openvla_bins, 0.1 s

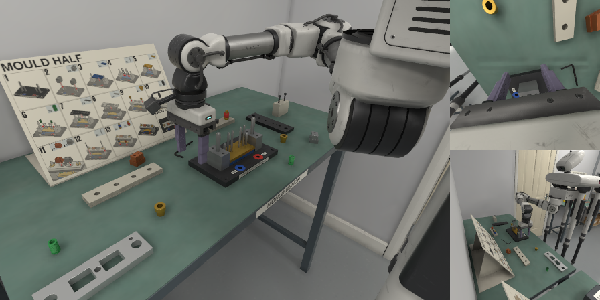R -78 5 640, -3 86 51, -73 -37 58, 64. Base. Camera 418, 4 -86 -51

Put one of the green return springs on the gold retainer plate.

114 135 117 127 128 127 149 128 128 128
